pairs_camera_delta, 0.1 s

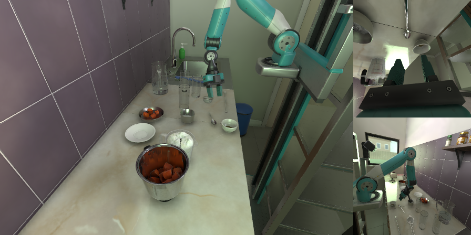R 201 -120 902, 15 98 12, 95 -18 24, 41. Camera 568, -1 -82 -57

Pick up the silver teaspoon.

position x=-1 y=+37 z=+26 rotation rx=-3.4 ry=+6.3 rz=+3.2 grip=-5
